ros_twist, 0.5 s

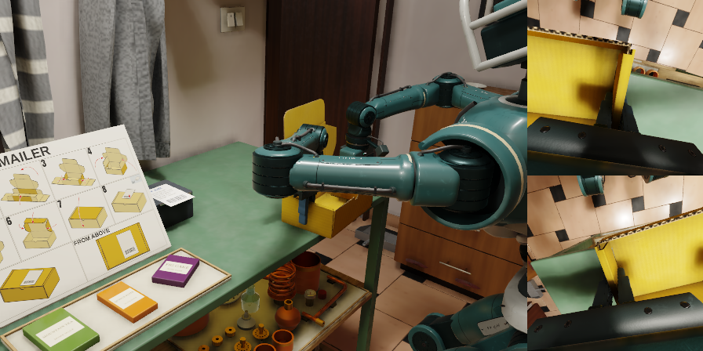R 437 -93 805, 0 0 -100, -3 100 0, 10. L 435 128 793, 2 0 -100, -1 100 0, 11. Base. Camera -206 1023 1359, 61 -70 -38, -75 -66 2

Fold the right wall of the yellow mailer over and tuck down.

right_twist: {linear: {x: 0.004, y: 0.000, z: 0.009}, angular: {x: 0.02, y: 0.00, z: 0.04}}
right_gripper: {position: 0.008}
left_twist: {linear: {x: 0.004, y: 0.001, z: 0.008}, angular: {x: -0.01, y: -0.01, z: 0.04}}
left_gripper: {position: 0.009}
cmd_vel: {linear: {x: 0.000, y: 0.000}, angular: {z: 0.000}}
